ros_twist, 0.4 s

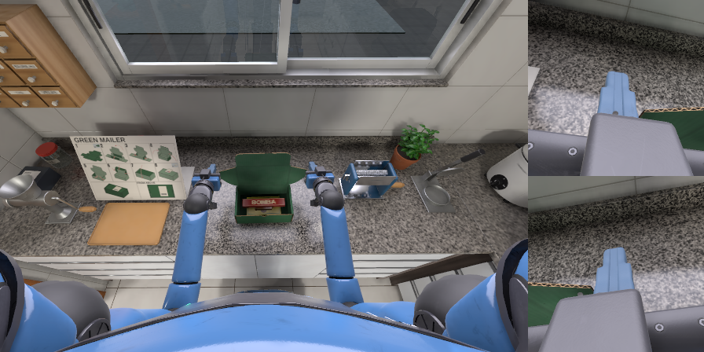R 606 -203 185, 93 7 -37, 7 -100 -2, 0. L 599 198 185, 93 -3 -37, -3 -100 2, 0. Base. Head -1 55. Camera 102 -1 850, 57 -1 -82, -1 -100 0

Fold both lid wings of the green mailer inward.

right_twist: {linear: {x: 0.100, y: 0.033, z: -0.041}, angular: {x: 0.00, y: 0.00, z: 0.00}}
right_gripper: {position: 0.000}
left_twist: {linear: {x: 0.099, y: -0.030, z: -0.040}, angular: {x: 0.00, y: 0.00, z: 0.00}}
left_gripper: {position: 0.000}
cmd_vel: {linear: {x: 0.000, y: 0.000}, angular: {z: 0.000}}
head: {pan: 0.00, tilt: 0.00}
